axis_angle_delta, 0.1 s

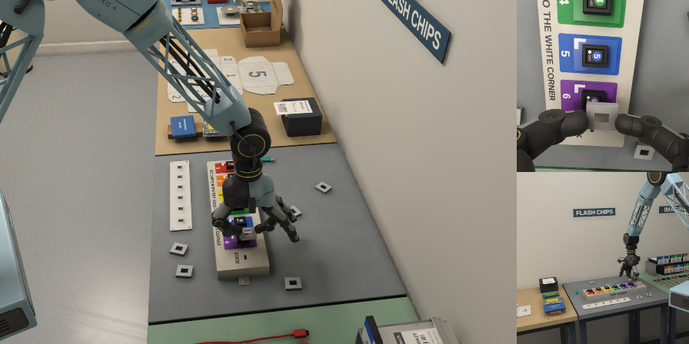R 645 -54 73, 1 0 -100, 93 -36 1, 28, tips 0 -28 158, 30 109 169, 0 23 160, -30 103 172. Camera 258 -768 899, 39 68 -62, 87 -49 1

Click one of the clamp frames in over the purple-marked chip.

position: -0.8 1.2 -0.3; rotation: 0.24 0.37 -0.90 1.1; gripper: 1.3; thumb: 0.0 1.1 -0.5; index: 0.0 0.0 0.0; middle: 0.0 -1.7 -0.8; ring: 0.0 -0.4 0.2
